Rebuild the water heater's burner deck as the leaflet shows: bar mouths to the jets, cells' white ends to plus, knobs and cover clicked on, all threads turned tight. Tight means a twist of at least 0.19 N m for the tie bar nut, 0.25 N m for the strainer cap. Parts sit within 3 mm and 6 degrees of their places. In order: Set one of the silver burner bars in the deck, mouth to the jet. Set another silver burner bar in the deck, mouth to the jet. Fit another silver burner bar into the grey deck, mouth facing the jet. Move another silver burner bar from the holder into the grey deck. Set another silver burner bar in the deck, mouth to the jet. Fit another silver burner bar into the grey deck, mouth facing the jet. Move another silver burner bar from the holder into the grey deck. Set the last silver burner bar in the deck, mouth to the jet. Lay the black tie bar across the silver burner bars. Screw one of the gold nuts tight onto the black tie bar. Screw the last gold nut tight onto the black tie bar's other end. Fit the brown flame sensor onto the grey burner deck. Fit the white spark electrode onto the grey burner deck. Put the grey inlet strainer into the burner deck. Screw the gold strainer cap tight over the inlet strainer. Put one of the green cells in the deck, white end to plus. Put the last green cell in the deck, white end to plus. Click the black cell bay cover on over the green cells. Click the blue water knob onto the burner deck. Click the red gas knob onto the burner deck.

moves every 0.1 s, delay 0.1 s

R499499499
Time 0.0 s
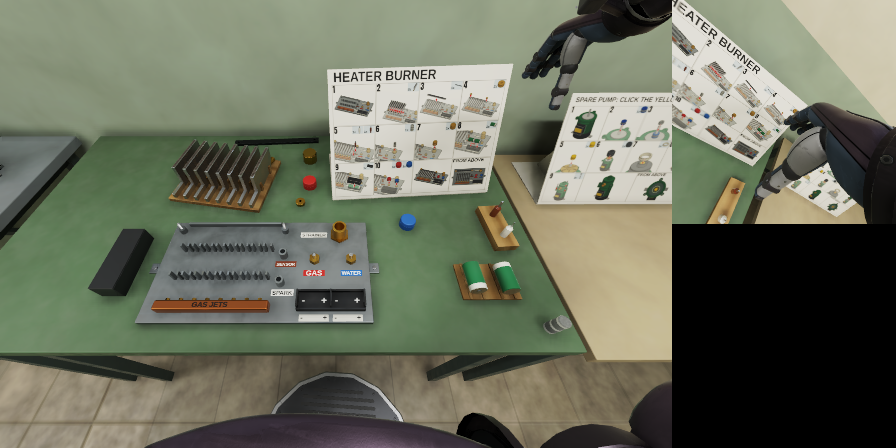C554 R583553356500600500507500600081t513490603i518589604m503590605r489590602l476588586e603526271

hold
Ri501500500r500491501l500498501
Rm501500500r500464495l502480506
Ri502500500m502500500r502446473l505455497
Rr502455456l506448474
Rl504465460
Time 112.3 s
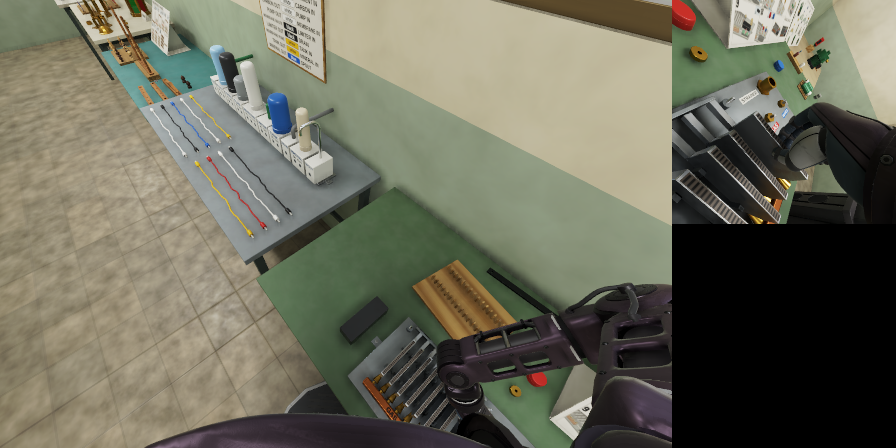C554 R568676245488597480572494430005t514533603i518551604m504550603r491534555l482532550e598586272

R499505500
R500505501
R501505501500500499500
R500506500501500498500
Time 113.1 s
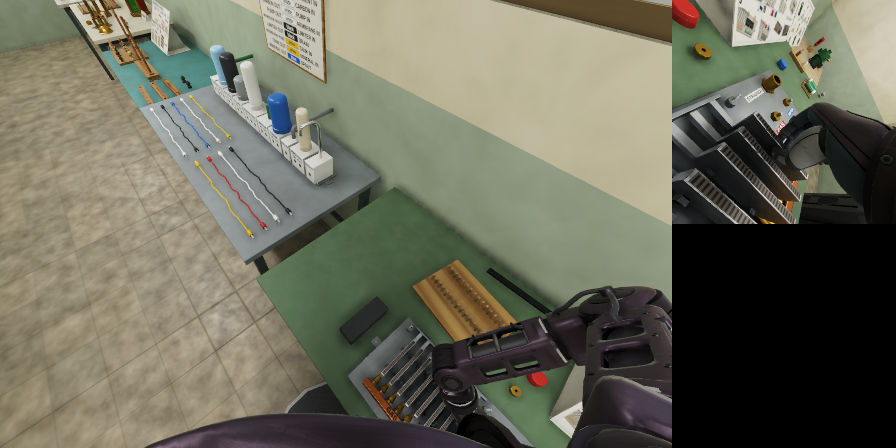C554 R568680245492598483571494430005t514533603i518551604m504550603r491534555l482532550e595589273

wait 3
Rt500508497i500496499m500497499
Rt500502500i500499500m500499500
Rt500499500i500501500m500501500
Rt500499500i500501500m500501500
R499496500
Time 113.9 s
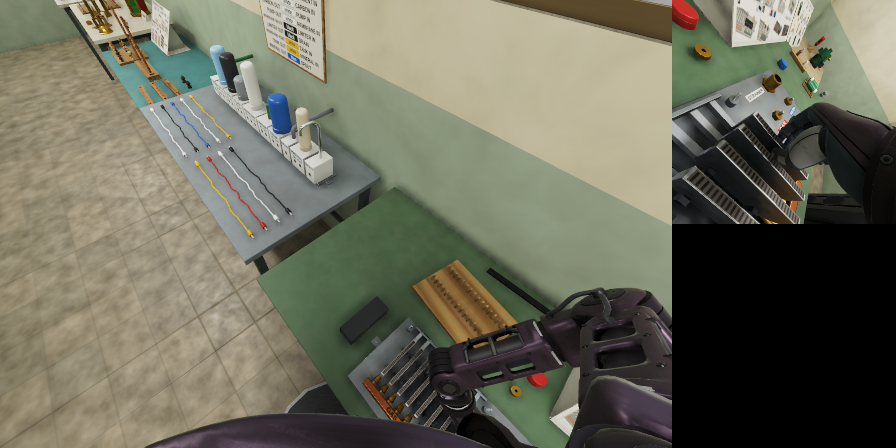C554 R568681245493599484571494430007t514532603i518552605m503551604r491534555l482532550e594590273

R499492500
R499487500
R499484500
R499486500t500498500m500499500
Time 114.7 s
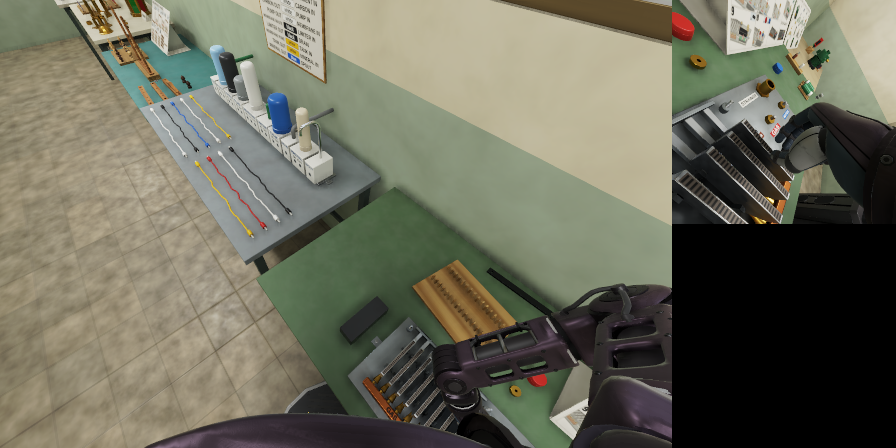C554 R568674245493599484571494430012t513528604i519552605m504552604r491534555l482532550e597586272

Ri501501501
hold
Rt500499500i501502501
Rt499491502i499510502m500494495
Rt500479502i498523502m499484480
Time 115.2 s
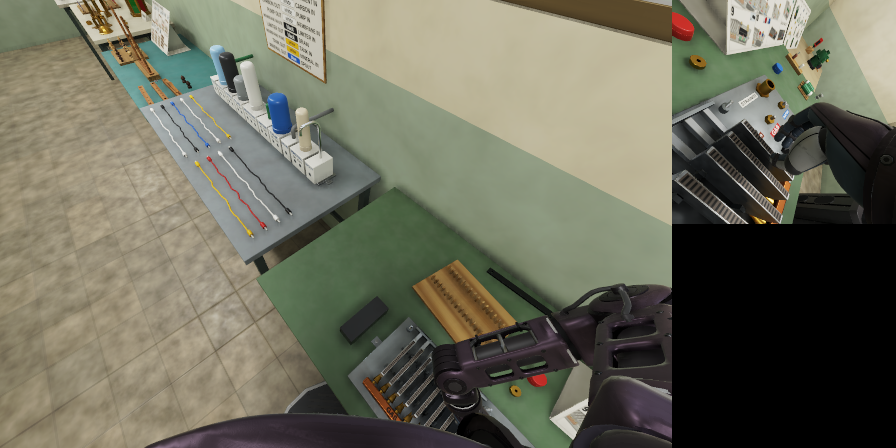C554 R568674245493599484571494430018t513524605i520556606m505552605r491534555l482532550e597586272

Rt500470500i495530499m499485468
Rt501472497i496526496m500491466
Ri494514496
Rm501500489
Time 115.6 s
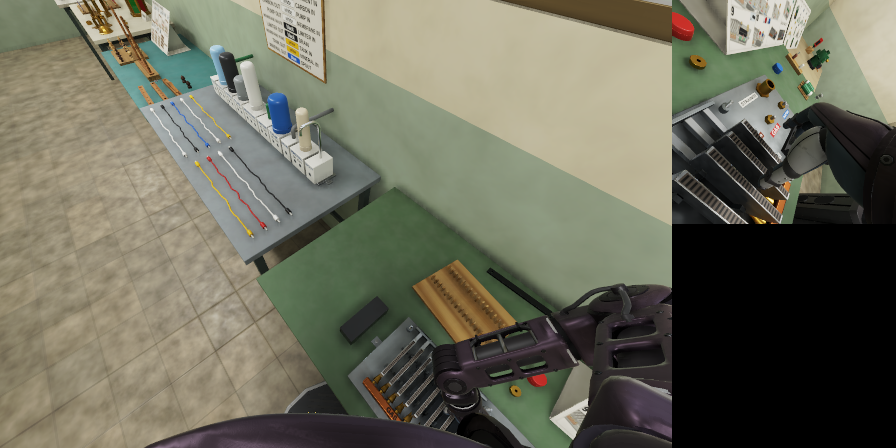C554 R568674245493599484571494430057t513493604i515586605m505537568r491534555l482532550e597586272

Ri498503499m501499495
hold
hold
hold
R499495500500502499500t500508500i500492500
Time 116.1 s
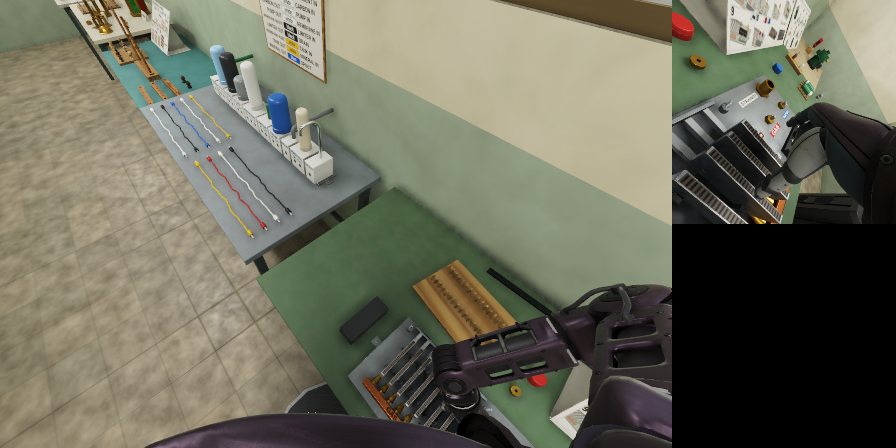C554 R568674245493599484571494430061t513490603i513589604m506536563r491534555l482532550e597586272

R498491500500506499500t500514496i500488497
R496489502501515498500t500516489i500488493
R495490504502524497500t500513487i500487487
R493490506504533497500t500511490i500489490
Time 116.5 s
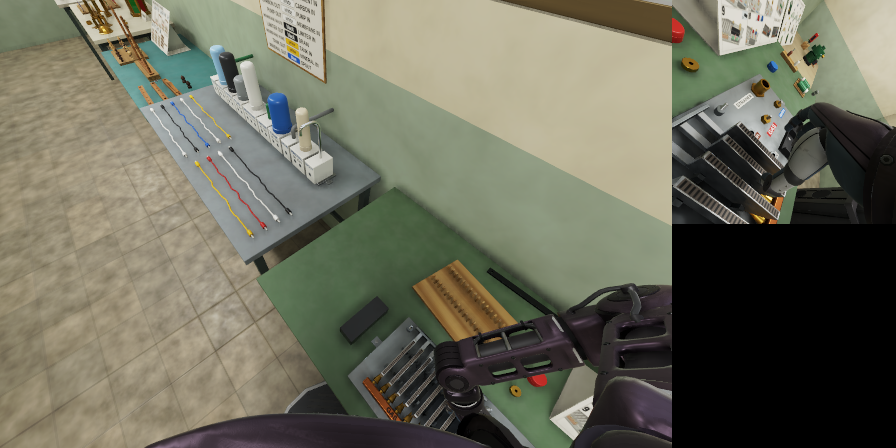C554 R567671245493599486562493422038t513505597i513575600m506536563r491534555l482532550e600584270

R491490507505539496500t500506496i500490494
R489491509505541497500i500497498
R489493512506542497500t500501499
R489495515507542497500t500505499i500497499m500500499l500501499
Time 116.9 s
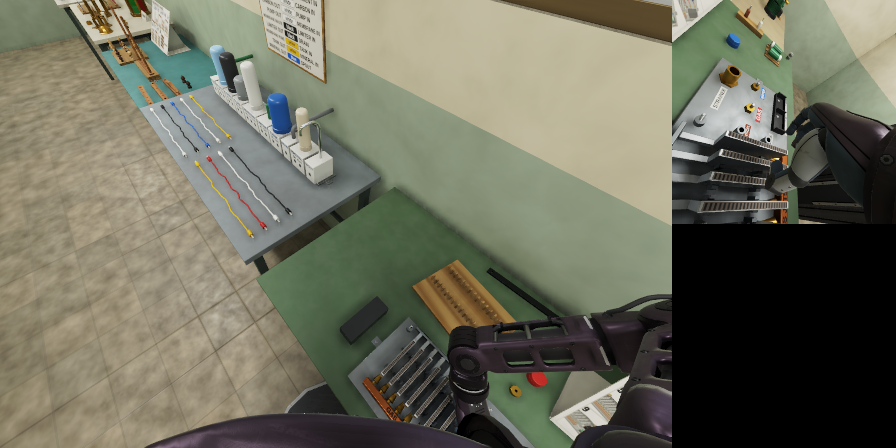C554 R564668249493600495516497401026t513513591i513565592m506536563r491534555l482532550e606579263

R490497517508542497500t500502500i500498500m499500500l500501500
R492498520509541497500i500497500m500500499e510488483
R494499522509541497500t501504500i501495499m500500498r500500498l501500498
R496500524509541497500t500499500i500499500m500501500r500499500l501500500
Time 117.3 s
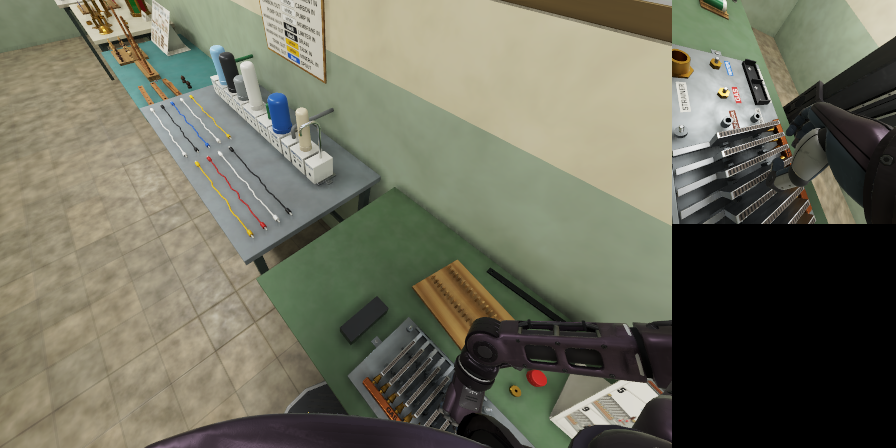C554 R561667256499600509462508408022t513515591i514563591m505536562r491534555l482533550e610575257

R498501525509542498500t500499500i500502500m500500501r500500501
R502501527510541499500t500498500
R505502528510541499500r500500501
R508502530510541500500
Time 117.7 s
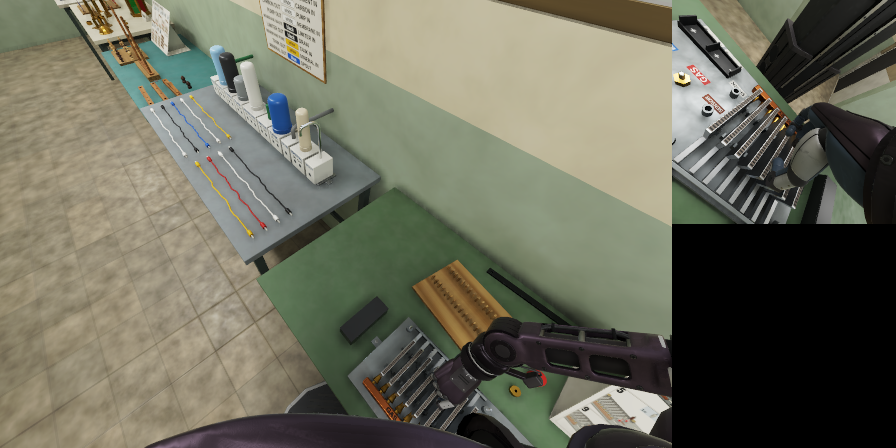C554 R561667266509598518420518443022t513515590i514563591m505537562r492534555l482533550e613572250

R511502532510541502500
R515502533510541504500
R518503533509540505500
R522504534507540506500
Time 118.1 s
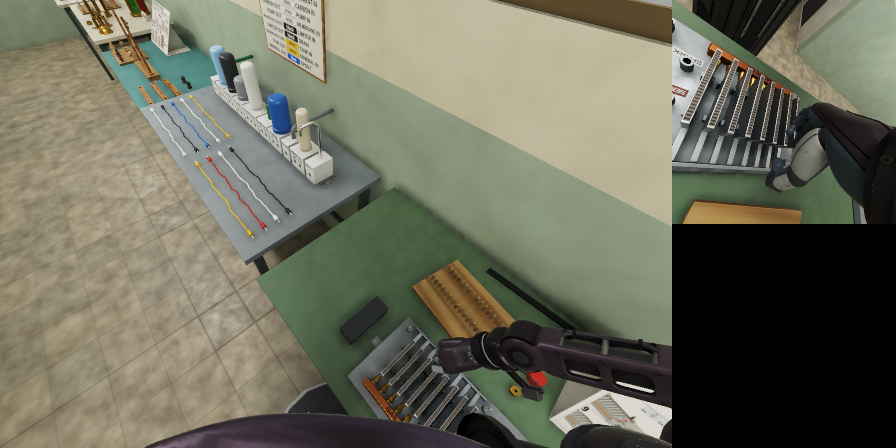C554 R566668279518596522402520495023t514515590i514564591m505536563r492534556l482533550e614571245

R526504534505540506500
R533504534503541506500
R539504534502541506500
R545503533500542505500
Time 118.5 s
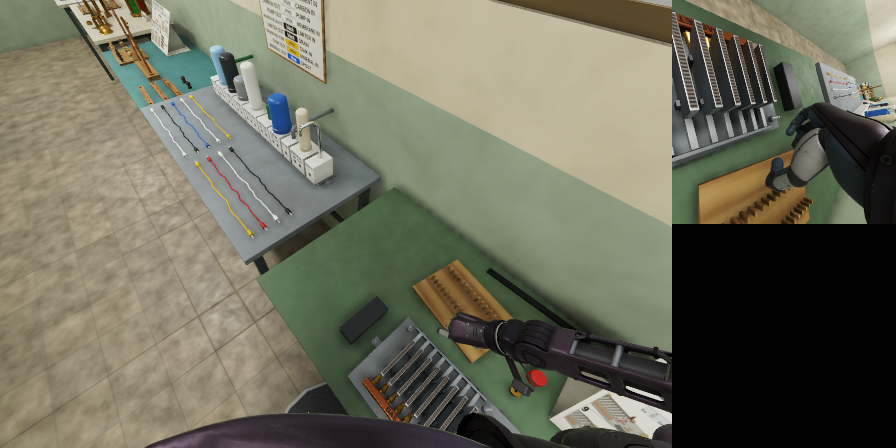C554 R577670291521596517412511547023t514515590i514564591m505536563r492534556l482533550e614573241

R549502532499542504500
R552498530498543503500
R553495527498542502500
R554490524499543502500
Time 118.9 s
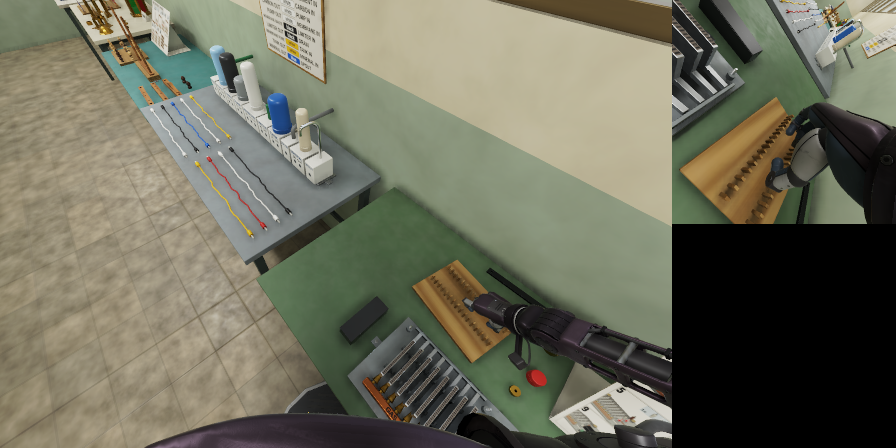C554 R596670303520598503449507586023t514515590i514564591m505536563r492534556l482533550e613577238

R554487522500543502500
R552483519501543503500
R550480517502542503500
R548476514503542503500
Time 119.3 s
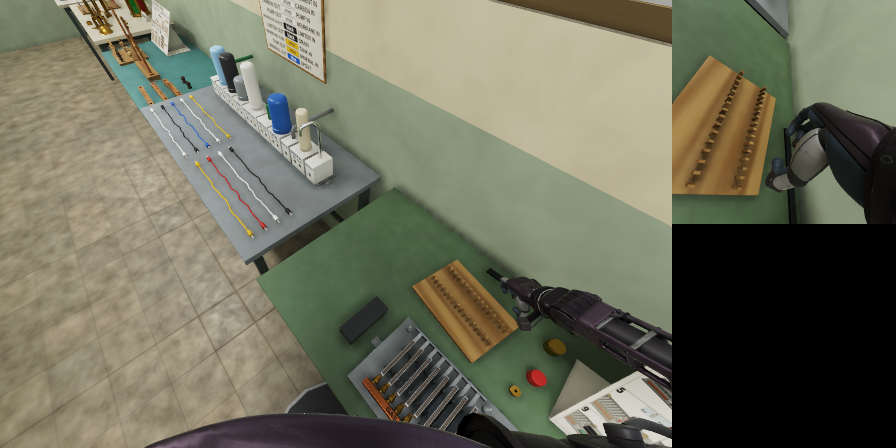C554 R616664311514599493502506600023t514515590i514564591m505536563r492534556l482533550e612578238

R545474512504541503500
R540473509505539503500
R534474507505534503500e501495503
R526477505505527502500e502494504
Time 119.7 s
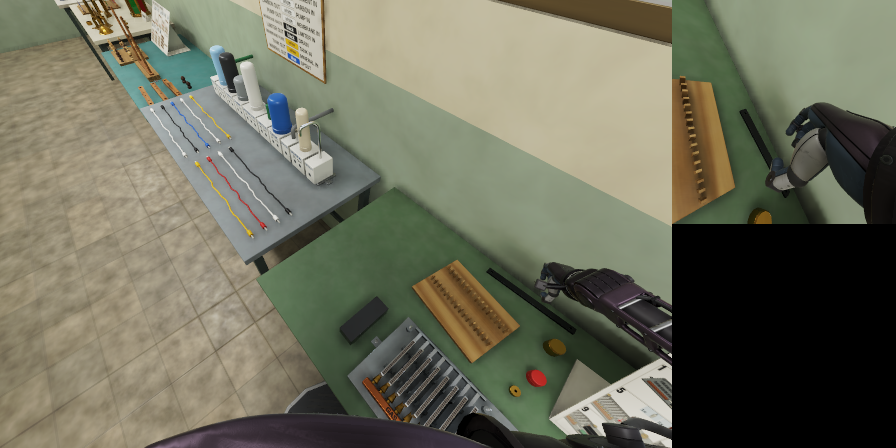C554 R632655315505600494552503585023t514515590i514564591m505536563r492534556l482533550e613577239

R520481504504521501500
R513488502503515501500
R508492501502509501500
R503496501501504500500
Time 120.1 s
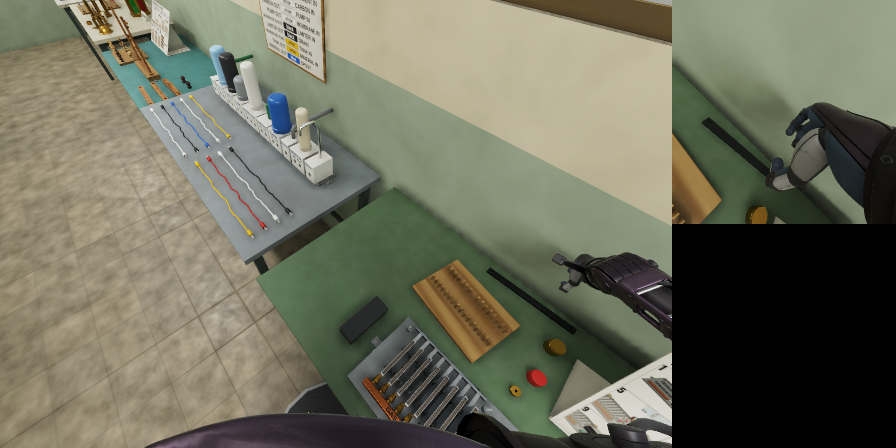C554 R640648316501600498573500569023t514515590i514564591m505536563r492534556l482533550e613575240

hold
hold
hold
R499501500
R499506499e500506500
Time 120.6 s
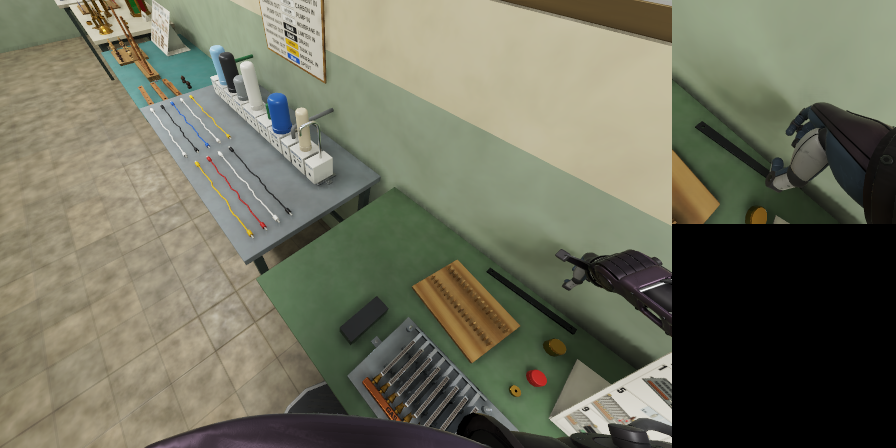C554 R641647317502600499574500567023t514515590i514564591m505536563r492534556l482533550e613575240

R499513499e500514500
R499521500e500521500
R499526500e499527501
R499528500e498528501
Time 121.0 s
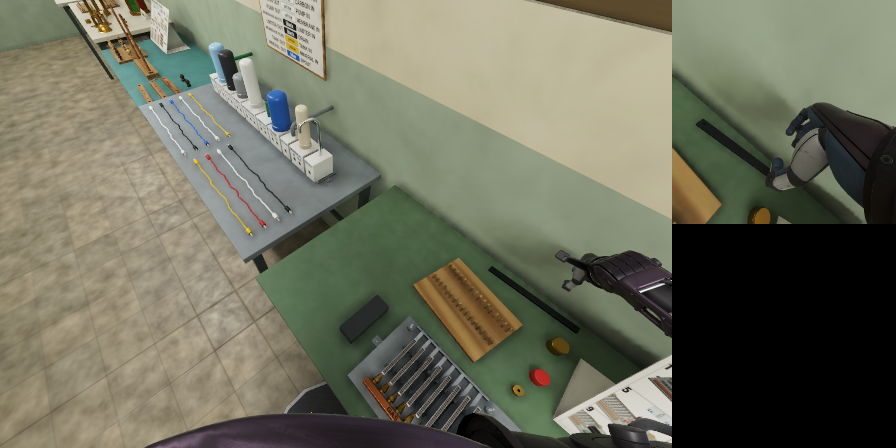C554 R641648317502600499574500567023t514515590i514564591m505536563r492534556l482533550e613577241

R498526500e498526501
R498522500e500522501
R499521500e501522500
R499523499e500524500
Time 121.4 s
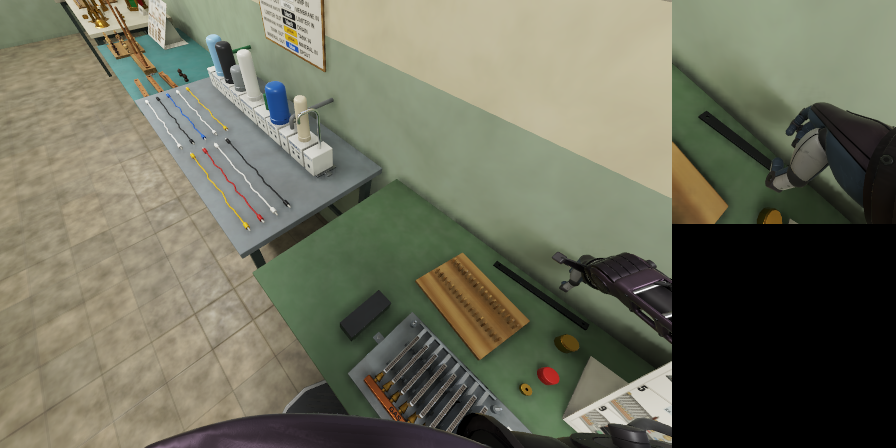C554 R641650317502600498574500567023t514515590i514564591m505536563r492534556l482533550e613578241

R499521500e500523500
R499522500e500523500
R499522500e500524500
R499524500e500525500
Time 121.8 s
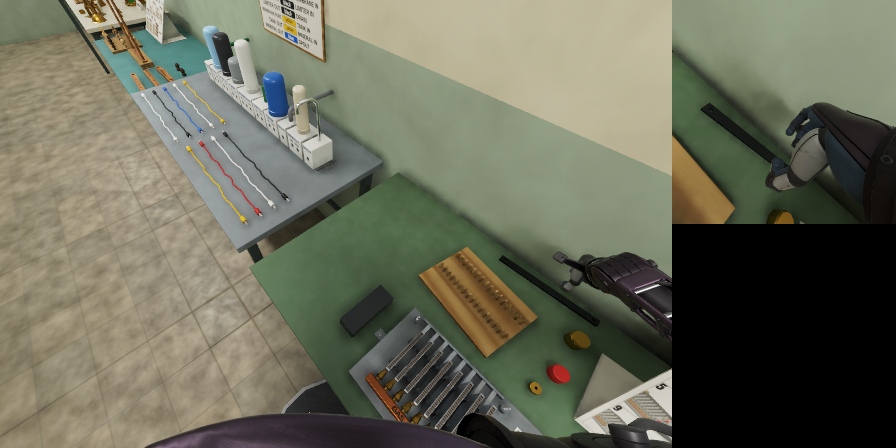C554 R641649317502600499574500567023t514515590i514564591m505536563r492534556l482533550e613578241

R499524500e500525500
R499521500e501523500
R499515500e502518499
R499507500e501510499
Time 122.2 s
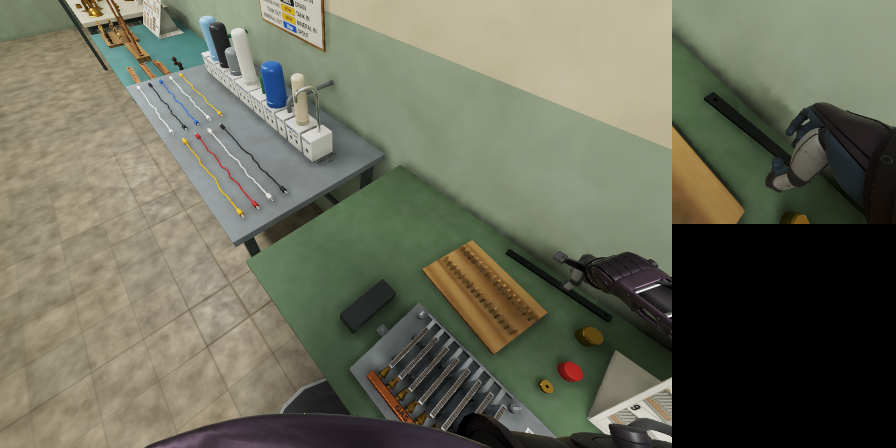C554 R641648317502600498574500567023t514515590i514564591m505536563r492534556l482533550e613576240

hold
hold
hold
hold
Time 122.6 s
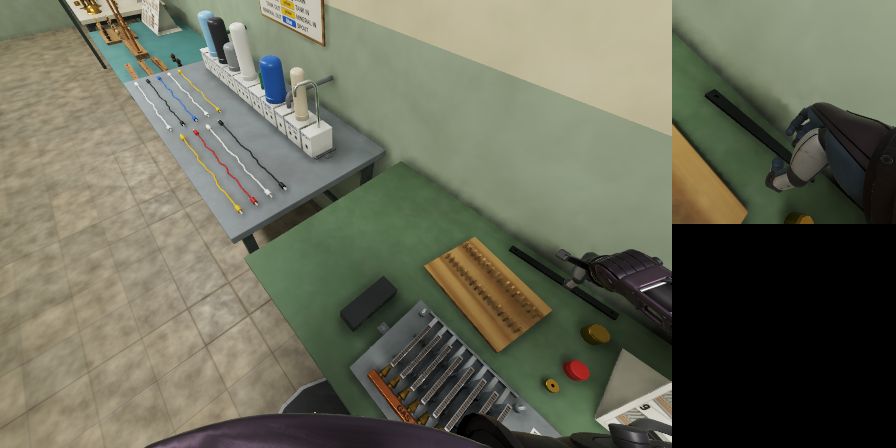C554 R641647317502600499574500567023t514515590i514564591m505536563r492534556l482533550e613575240

R502504502t500502500i500498500
R506508504m500500499r500500499
R512515509t500501500i500500501m500501500r500500499
R517519512500501500500t500503500i500497500m500500499
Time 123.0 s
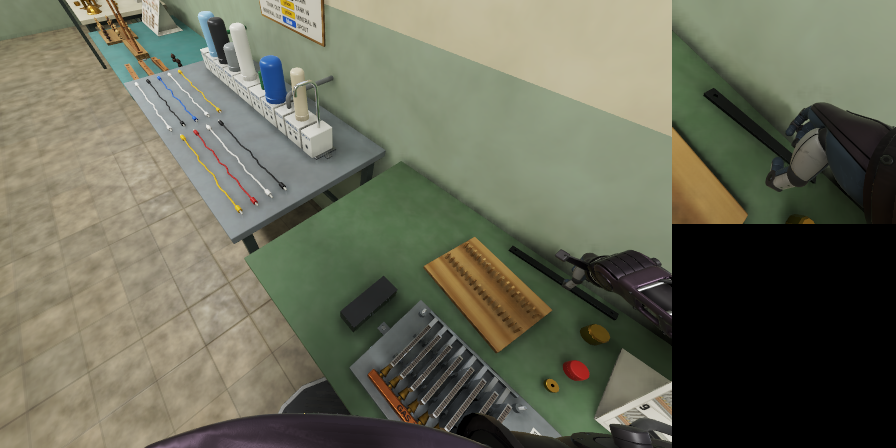C554 R643649318502600498574500567020t514517590i514562591m505537562r492534555l482533550e612579243

R516521512t500499500i500500501m500500501r500500501
R513519509t500502499i500496499m500499500r500501500
R507515505t500499500i500501500r500500501
R503510502
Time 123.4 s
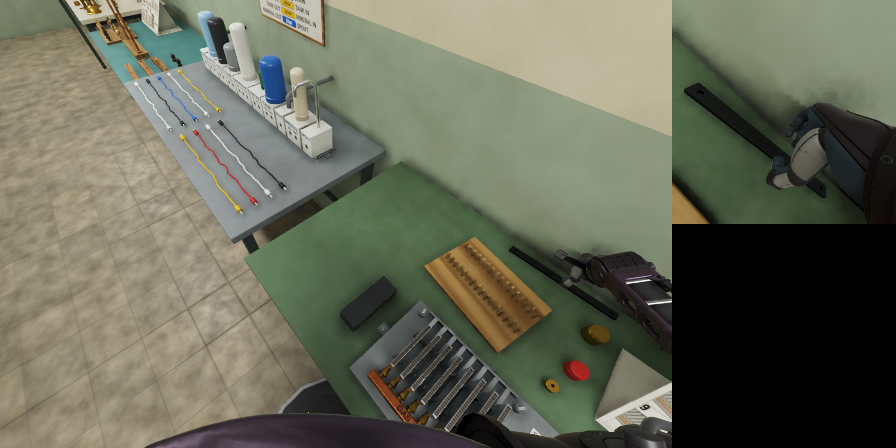C554 R648657322501600498574500567018t514518590i514560591m505536562r492534555l482533550e607586250

R500505500
R500502500500500500500
Rm500501500
hold
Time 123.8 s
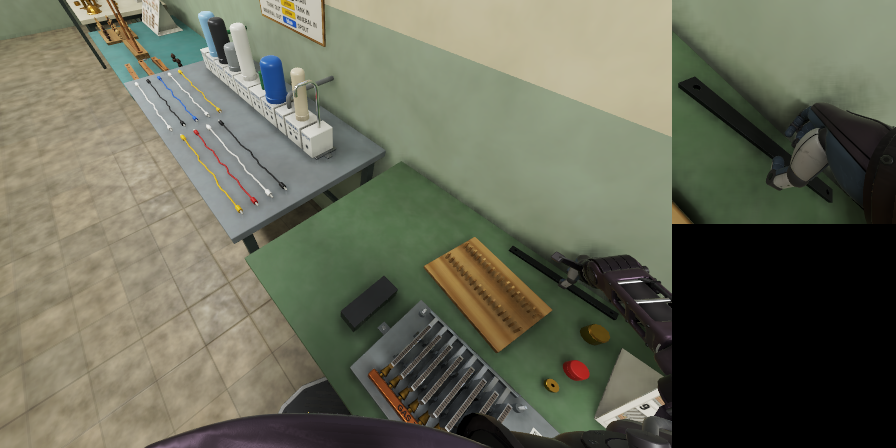C554 R649659322501600499574500567019t514517590i514561591m505536562r492534556l482533550e607587251

hold
R498503499i500502500
R498507498
R498512498
R498514499
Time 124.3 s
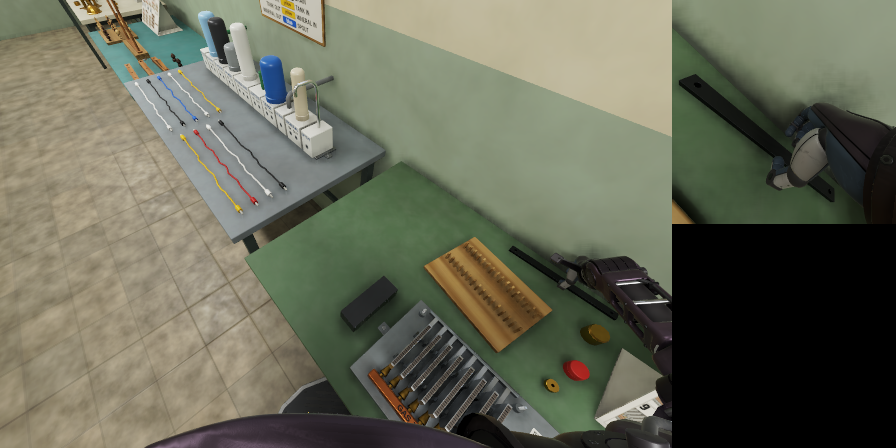C554 R649661322501600499574500567020t514517590i514562591m505537562r492534556l482533550e606588251

R498512500
R498508500i500499500
hold
hold
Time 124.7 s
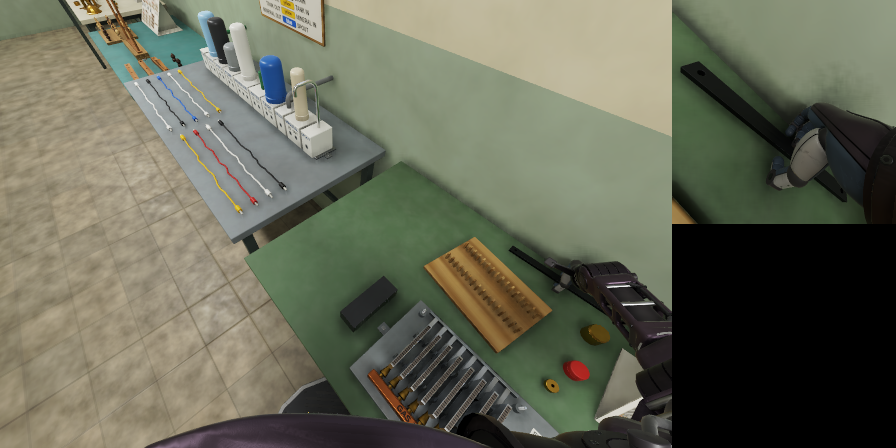C554 R649665322501600498574500567020t514517590i514562591m505537562r492534556l482533550e604590253

hold
R499501499t501505500i501495500
hold
R498502499
Ri500496501
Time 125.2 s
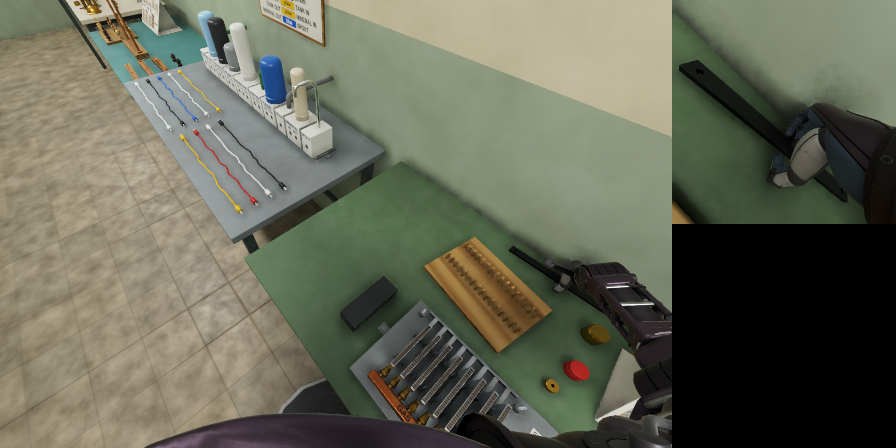C554 R649665322501600499574500567015t514521590i515558591m505537562r492534556l482533550e604591253

R498501499i500496501
Rt500498500i500500501
Rt499500499i500498499r500500499
Rt500503498i501496498m500500497r500500497l500500498
Rt500506498i501493498
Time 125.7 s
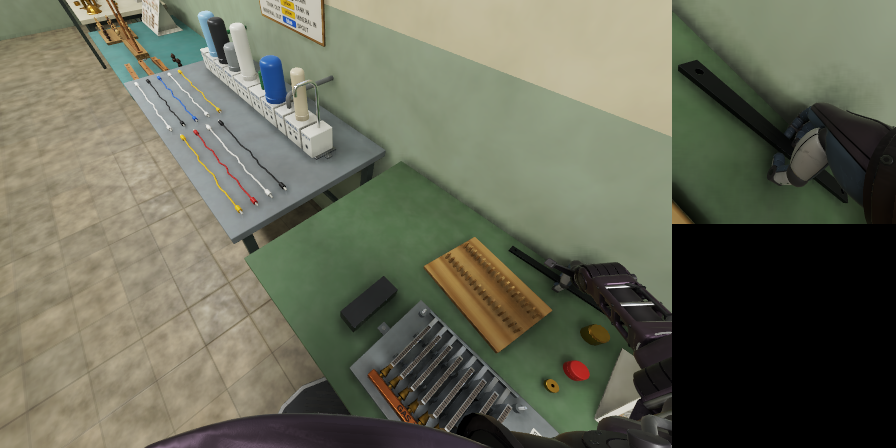C554 R649666322501600499574500567012t514522590i515556590m505537562r492534555l482533550e604591253

Ri501494498
Rt501506499i501493499m500500497r500500498l501500498
Rr500500498
R498498500m500500497r500500498l501500498
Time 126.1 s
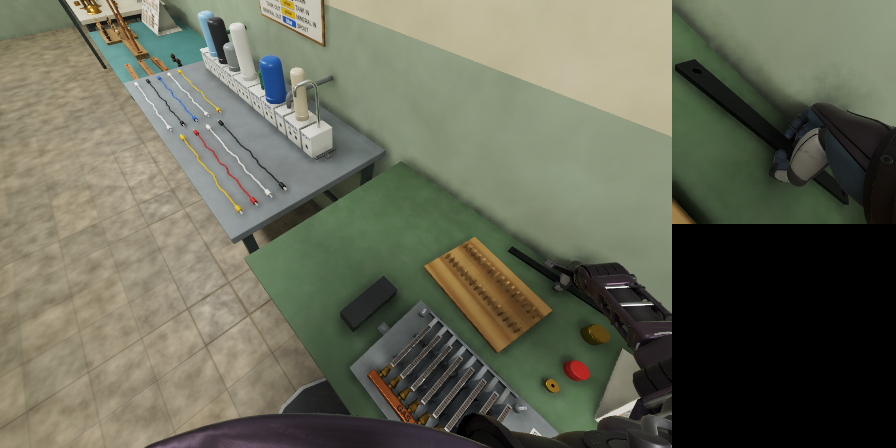C554 R649666322501600499574500567008t514525590i515554590m505537558r492533552l483533547e604591253

R498496500t501506498i501492498m500500497r500500498l500500498
Rt501507497i501492497r500500498
Ri501492497m500500498r500500498l500500498
Rt500508497i501492496m500500498r500500498
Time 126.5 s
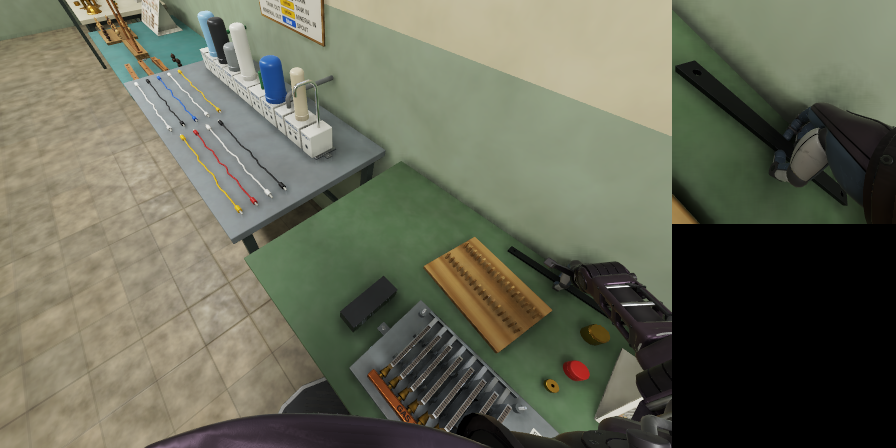C554 R648665321501600498574500567008t515525590i515553591m505537555r492533550l482533545e604590252

hold
hold
Rm500501499r500501499l501500502
hold
hold
Rl501499501
hold
Rl501499501
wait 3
R499491499
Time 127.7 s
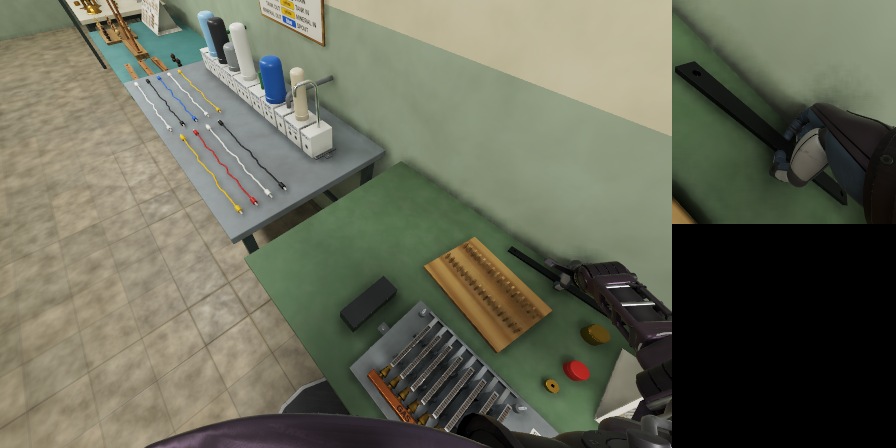C554 R648665322501600498574500567009t514525590i515553591m505538553r492534548l483532546e604590252

R499483499
R499468499
R498456499
R498449499
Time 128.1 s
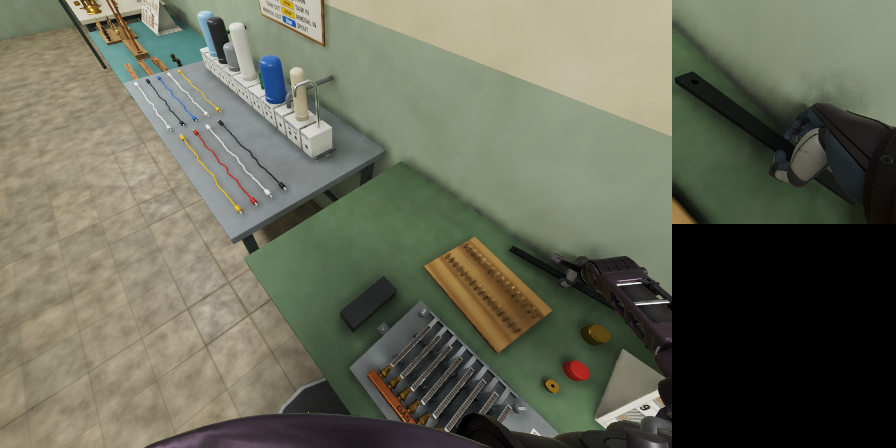C554 R648655321501600498574500567009t514525590i515553591m505538553r492534548l483532546e608584248

R497451498500498500500
R493461496500493501500
R487472493500486501500
R478485487499476501500
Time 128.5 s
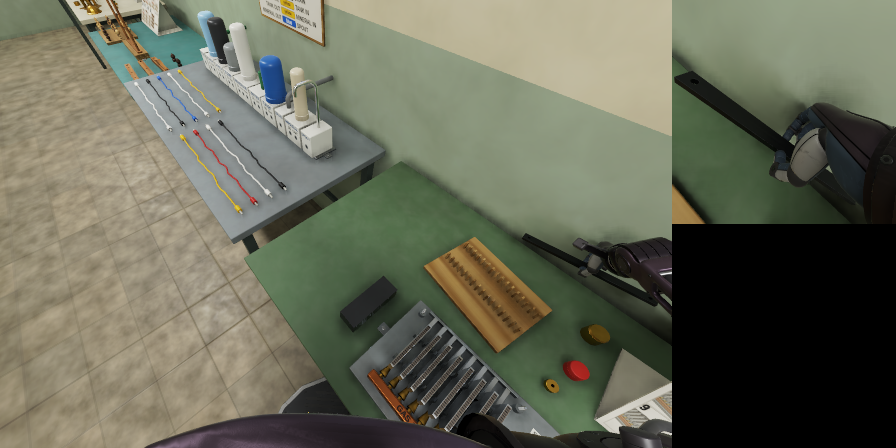C554 R646641320501600499569500573009t514525590i515553591m505538553r492534548l483532546e613573242

R471493483499468501500
R465497480499463501500
R463498479499460502500
R463499479499460502500
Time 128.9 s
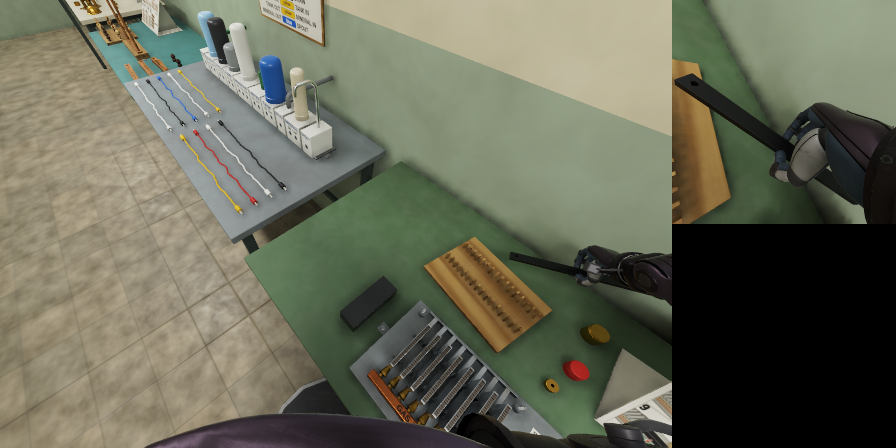C554 R635639314501600497530502595009t514525590i515553591m505538553r492534548l483532546e616561236

R465499479499461502500
R465499479499462501500
R465498480500462501500
R463498480500460502500
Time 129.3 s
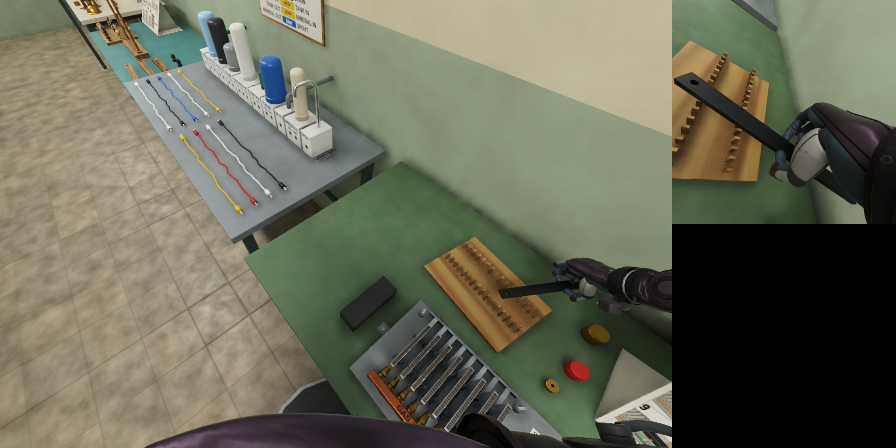C554 R622639306501600496480504598009t514525590i515553591m505538553r492534548l483532546e617553234

R462498480500458502500
R463498480499458502500
R463499479499458502500
R463499479499459503500
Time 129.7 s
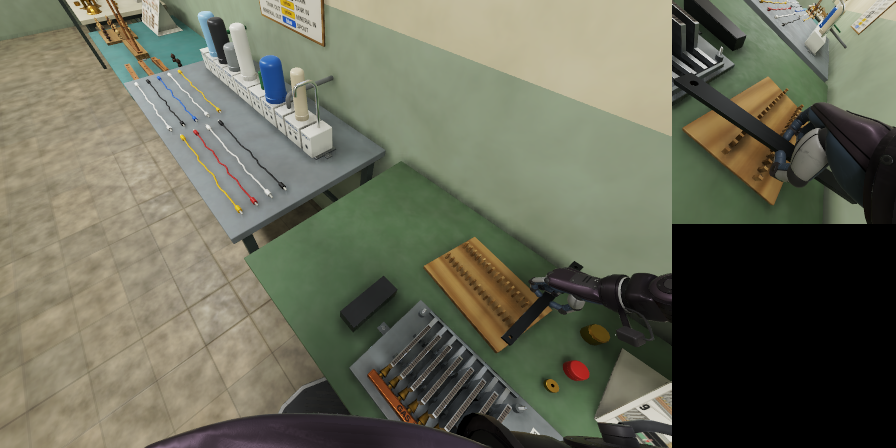C554 R608639298501600496432504574009t514525590i515553591m505538553r492534548l483532546e617553234

R463499479499459503500
R462498479499458504500
R462499479499458504500
R462499479499458504500
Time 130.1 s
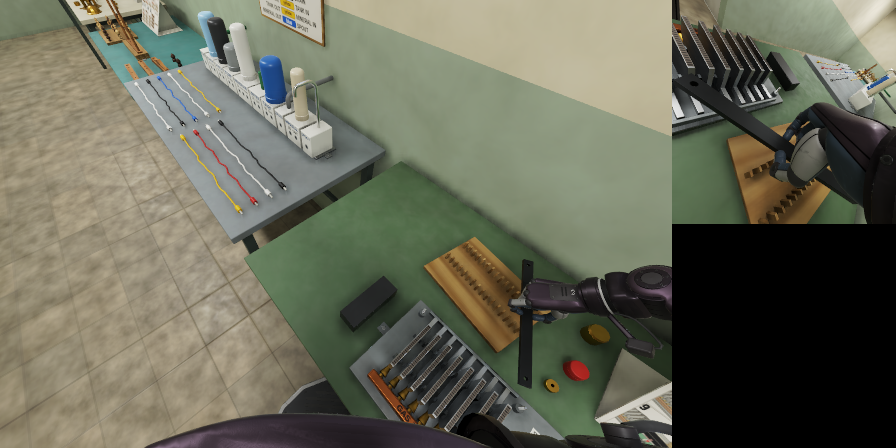C554 R595639290499600495404500528009t514525590i515553591m505538553r492534548l483532546e617557235

R463499479499459503500
R463499479499458503500
R463499480500459503500
R466499482499463503500
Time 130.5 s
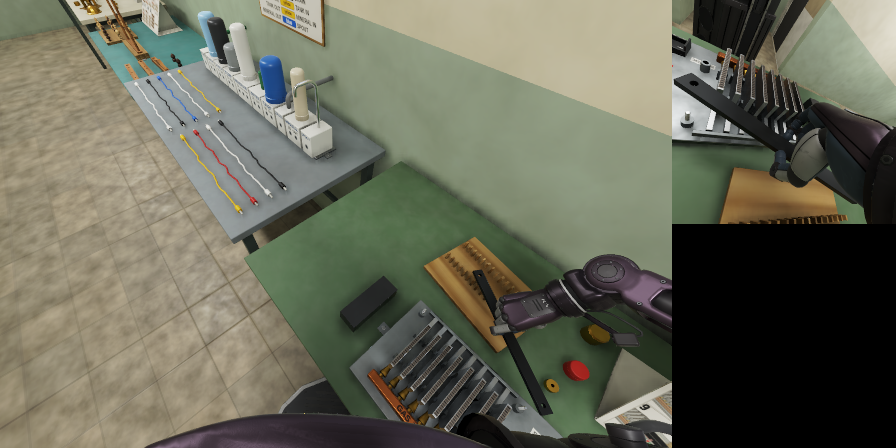C554 R581639282498600494403497475009t514525590i515553591m505538553r492534548l483532546e616565237

R470499484499467503500e495520512
R475504487499473502500e495517513
R481510490500480502500e495514513
R488518493500488501500e495513511
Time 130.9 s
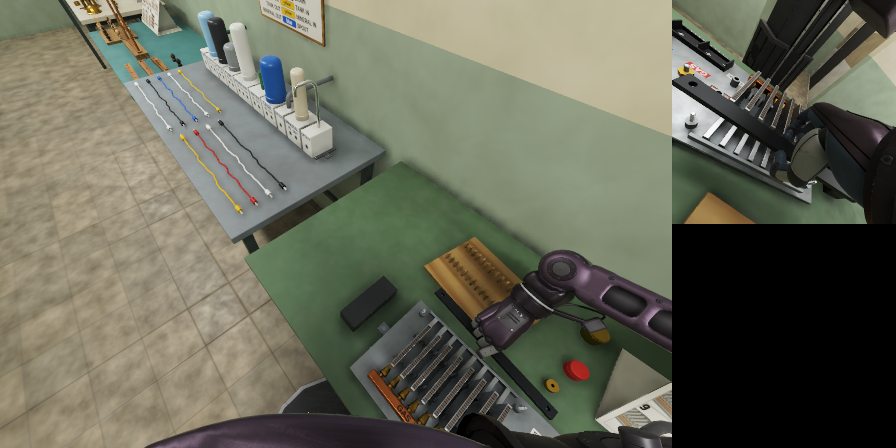C554 R572641277498600493419494441009t514525590i515553591m505538553r492534548l483532546e614572242

R494523497500494501500e495512509
R497522499e496509508
R499516500e497506506
R499508500e499502504
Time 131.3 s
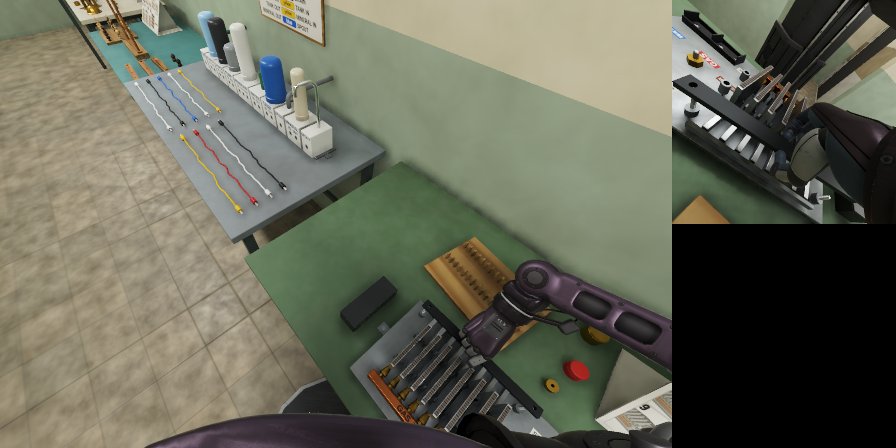C554 R570649276497600492423493437009t514525591i515553591m505538553r492534548l483532546e612576245

hold
hold
hold
R499500500498501499500
R498501501496502498500
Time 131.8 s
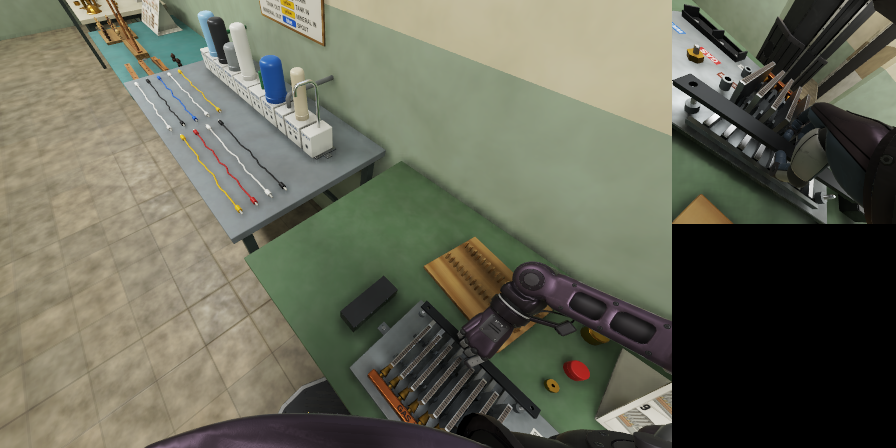C554 R570650276497600492422493437009t514525591i515553591m505538553r492534548l483532546e612576245

R498501502495502498500e497503508
R498501502495502498500
hold
hold
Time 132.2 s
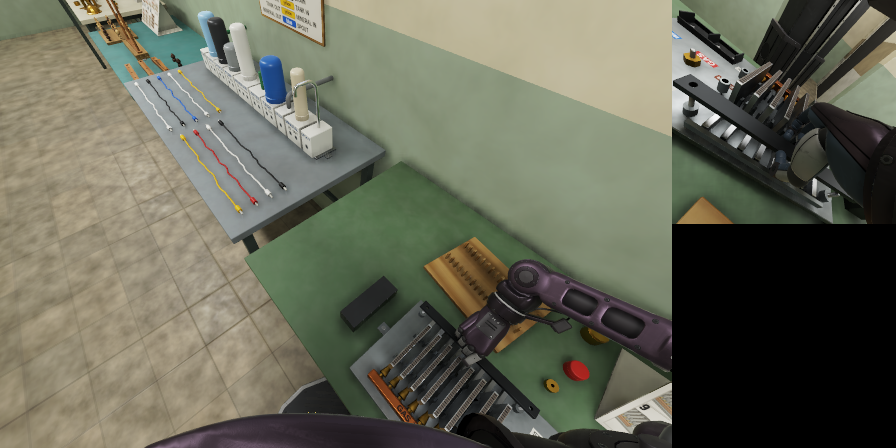C554 R570651276499599486421491440009t514525591i515553591m505538553r492534548l483532546e611578247

hold
hold
R500500500501500501500
R500502501502500501500e501497502
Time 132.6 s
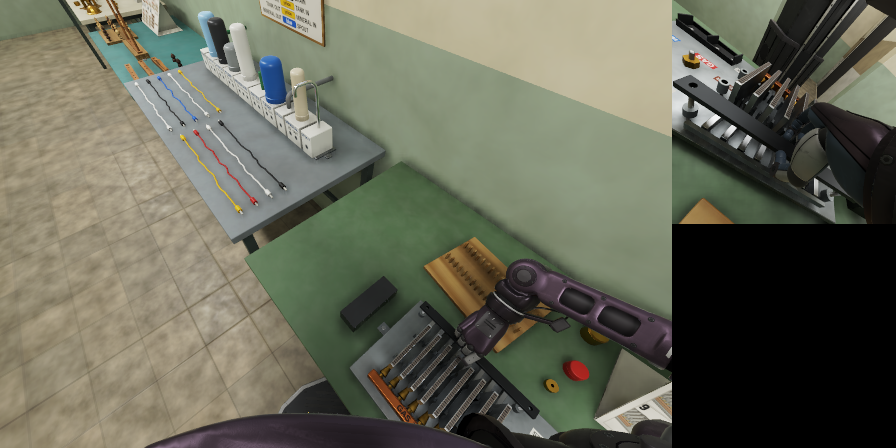C554 R570651276499599486421491440009t514525591i515553591m505538553r492534548l483532546e611578247

R500504500502500501500e501497502
R499504500e500499503
R499505500e499501502
R499505500e499501503
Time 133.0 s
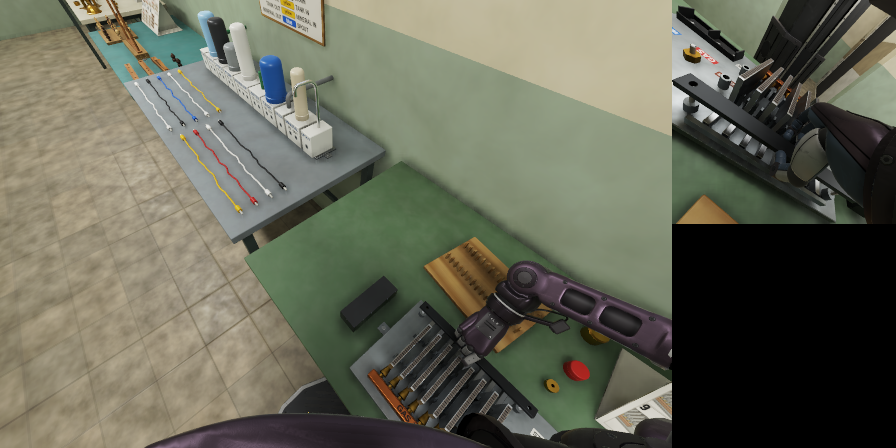C554 R570653276498599488421491440009t514525591i515553591m505538553r492534548l483532546e611577248

R499505500
R499505500
R499505500
R499505500500500499500
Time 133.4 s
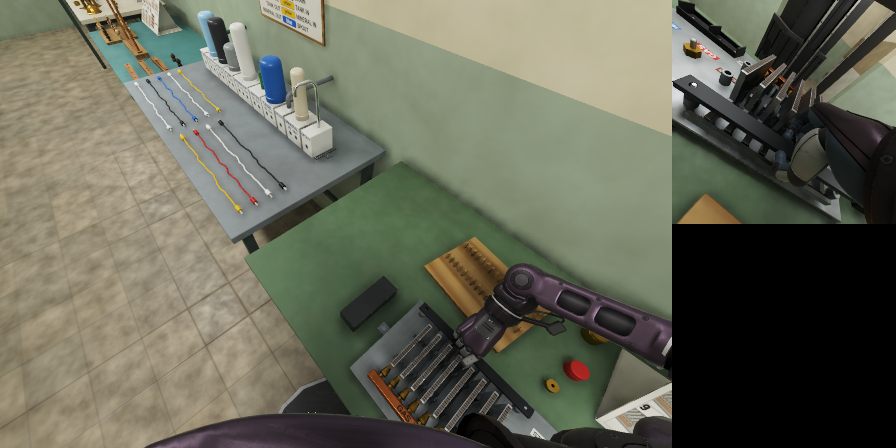C554 R571656276498599488421491440009t514525591i515553591m505538553r492534548l483532546e611578249

R499505500
R499505500501500499500
R499505500
R499504500
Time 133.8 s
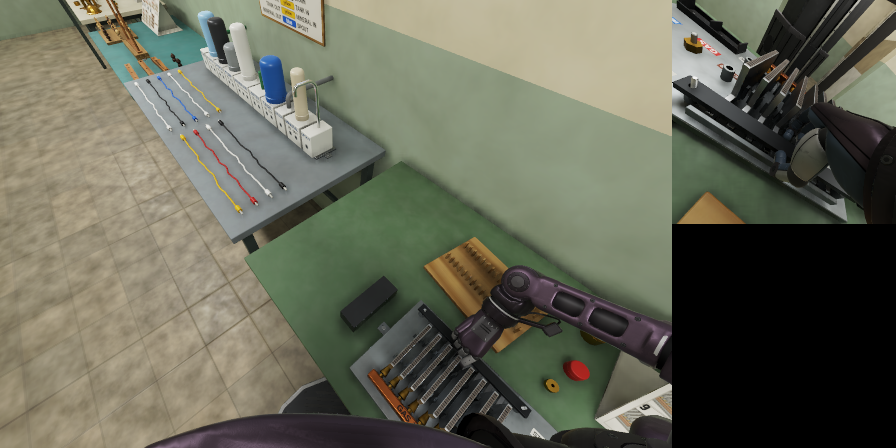C554 R571658276499599488421492440009t514525591i515553592m505538553r492534548l483532546e610579249

hold
R499499500
hold
hold
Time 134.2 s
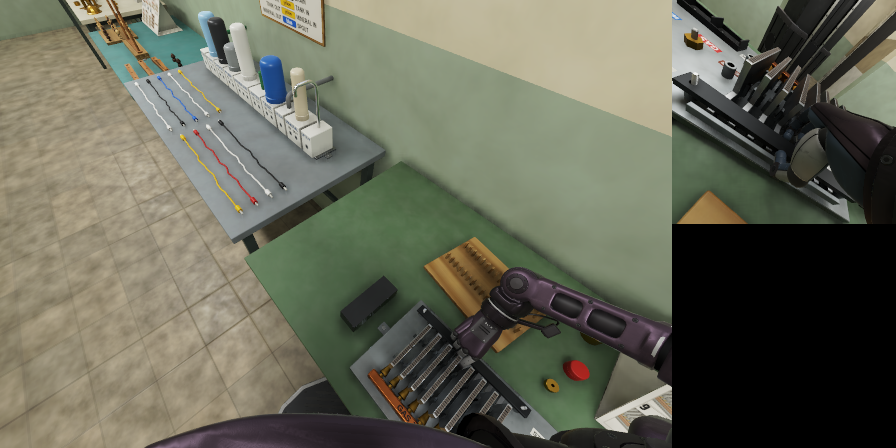C554 R571658277499599489421492440009t514525590i515553591m505538553r492534548l483532546e610580249

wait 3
Rt501506498i501494497l500499501
Rt500502499i500498499
Rt500499500i500501500l500501500
Rt500496500i500503500l500501499
Ri500503500
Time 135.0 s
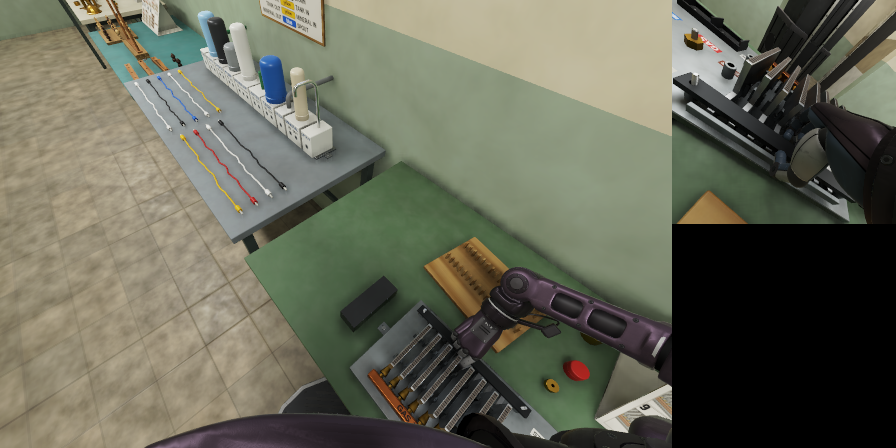C554 R571658276499599489421492440010t514524590i515554592m505538553r492534548l483532547e610580249

hold
R499500500l501500500
hold
R499499500t500501500i499501500
R498494500
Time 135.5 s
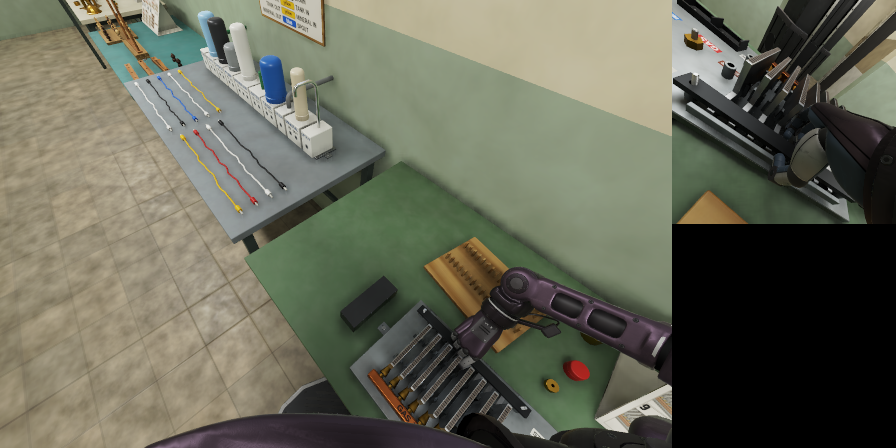C554 R571658276499599489421492440014t514521590i515557592m505538553r492534548l483532546e610580249

R499486500
R499473500
R499464500i500501499
R499463500
